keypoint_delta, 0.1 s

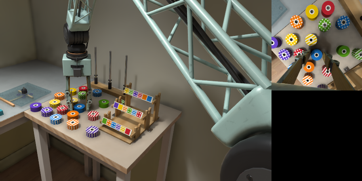R -231 564 949, 0 100 0, 98 0 20, 61. Base. Camera 596, 3 44 90, 100 -7 0

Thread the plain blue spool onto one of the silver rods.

R500500501512500502486500497 B500500500
